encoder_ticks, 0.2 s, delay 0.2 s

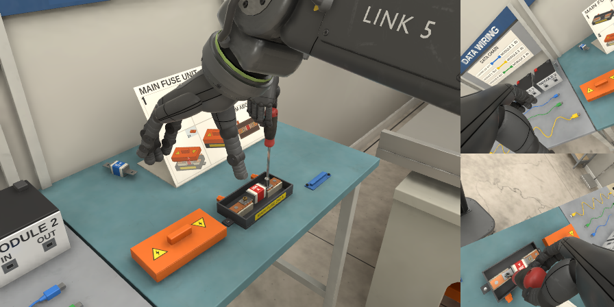R joints 109 29 -126 92 120 -54 -48, 511 -121 242, 2 -37 -93, -6 93 -37, 27, tips 13 22 104, 18 61 105, 3 60 105, -11 56 102, -23 58 92. L joints 38 111 -23 128 94 -60 33, 399 376 425, 0 0 -100, -100 0 0, 81, tips 13 10 103, 18 -89 104, 3 -90 105, -11 -90 102, -24 -88 86. Torso joints 883. Base. Camera 201 678 648, 40 -76 -51, -89 -46 -1
3293,2383,616,3090,3416,1435,1507,27,13,22,104,18,61,105,3,60,105,-11,56,102,-23,58,92,2480,3310,1788,3507,3123,1361,2419,81,13,10,103,18,-89,104,3,-90,105,-11,-90,102,-24,-88,86,883,0,0,2048

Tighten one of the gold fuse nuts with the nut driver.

3312,2415,609,3170,3174,1483,2326,12,14,35,100,18,51,103,3,56,104,-11,56,102,-23,59,92,2481,3311,1787,3507,3122,1361,2419,81,13,10,103,18,-89,104,3,-90,105,-11,-90,102,-24,-88,86,883,0,0,2048
